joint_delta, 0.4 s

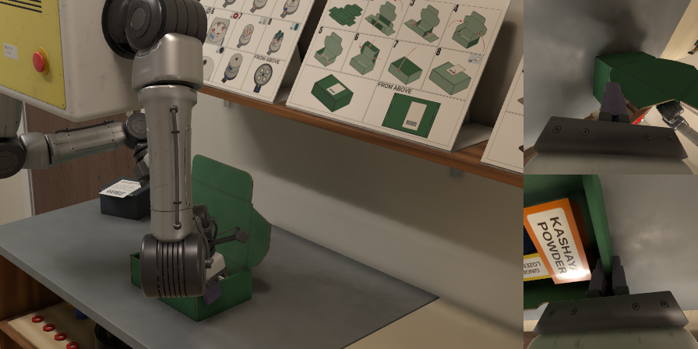R joints -17 21 -44 110 -9 -73 50, 216 -114 52, 26 0 -97, 1 -100 0, 9. L joints -9 23 -10 108 59 -84 15, 334 185 151, 0 -64 -77, -1 -77 64, 0. Torso joints 558. Base. Camera -735 -1294 855, 64 69 -34, 74 -68 1

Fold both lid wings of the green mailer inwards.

R499499501504498495502521 L504518517521521479513501 B500500500
